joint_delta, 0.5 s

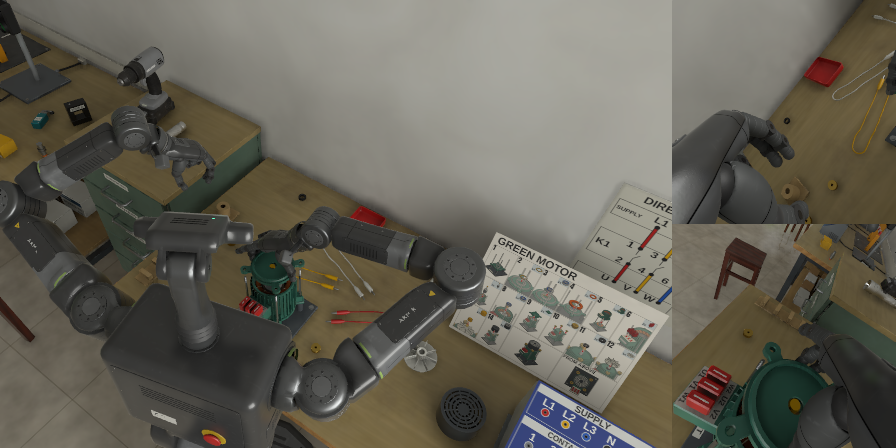R joints 111 36 -100 122 107 -44 8, 324 16 222, -16 6 -98, 23 97 2, 96, tips -1 -7 121, 26 138 103, 5 109 126, -13 108 121, -37 120 88. L joints 114 68 -77 114 101 -79 14, 421 250 352, 1 0 -100, -81 58 0, 42, tips 15 -18 124, 24 -75 125, 6 -76 126, -10 -40 66, -21 -39 59. Torso joints 264. Base. Camera -330 -319 1225, 64 18 -75, 32 -94 5

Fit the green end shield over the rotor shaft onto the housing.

R485494489498481508504500t499522503i500499500m500483502r501485503 L500500500500500500500501t500501500i500501500r500500500l500500500
